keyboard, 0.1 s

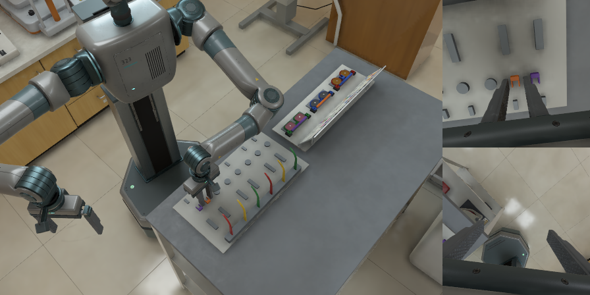R -491 1051 479, 0 100 0, -100 0 6, 128. L -143 1293 693, 0 100 0, -69 0 -72, 29. Base. Camera 1316, -5 81 58, 100 7 0

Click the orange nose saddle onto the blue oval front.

L> x29
